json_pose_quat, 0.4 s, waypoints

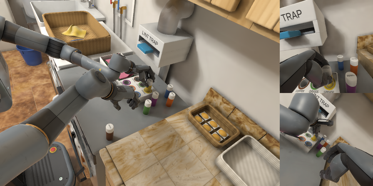R 499 -264 146, 14 0 -99, 99 1 14, 34, tips 17 21 123, 26 72 125, 6 72 124, -15 72 121. L 716 -144 102, 36 -37 -86, -90 -38 -21, 26, tips 16 -25 124, 25 -68 125, 6 -67 125, -14 -61 121. Base. Camera 254 -660 668, 45 57 -69, 85 -52 13
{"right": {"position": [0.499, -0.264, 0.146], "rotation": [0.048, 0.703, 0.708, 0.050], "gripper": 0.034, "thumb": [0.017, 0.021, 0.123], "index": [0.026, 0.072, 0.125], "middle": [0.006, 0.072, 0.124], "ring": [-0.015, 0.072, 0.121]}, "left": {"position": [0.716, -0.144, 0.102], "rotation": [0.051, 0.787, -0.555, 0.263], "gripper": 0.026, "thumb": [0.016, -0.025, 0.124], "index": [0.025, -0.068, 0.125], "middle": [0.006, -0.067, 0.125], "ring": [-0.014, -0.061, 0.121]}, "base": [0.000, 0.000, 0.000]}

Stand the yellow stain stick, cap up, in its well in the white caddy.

{"right": {"thumb": [0.017, 0.021, 0.124], "middle": [0.006, 0.072, 0.125]}, "left": {"position": [0.715, -0.144, 0.080], "rotation": [0.051, 0.788, -0.555, 0.263], "gripper": 0.011, "thumb": [0.018, -0.036, 0.121], "index": [0.025, -0.062, 0.124], "middle": [0.006, -0.062, 0.124]}}
